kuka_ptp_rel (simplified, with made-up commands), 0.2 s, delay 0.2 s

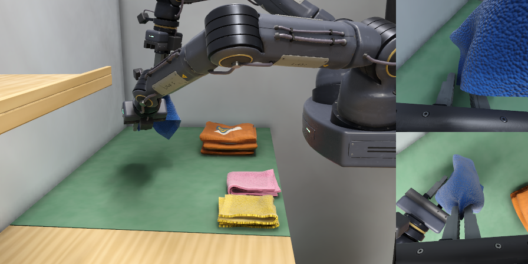R joints -1 54 42 73 121 -76 -104, 577 -35 1057, 18 -3 -98, -42 -90 -5, 7. L joints 25 75 47 78 -30 22 -58, 632 -13 918, 33 -74 -59, -92 -40 0, 21. Torso joints 584. Base. Camera 335 1107 1192, 11 -96 -25, -99 -11 -2

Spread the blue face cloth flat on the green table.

R: GRIP(4.4)
L: PTP_REL {A1 0.05, A2 0.11, A3 0.01, A4 -0.05, A5 0.01, A6 0.04, A7 -0.06}
L: GRIP(16.1)
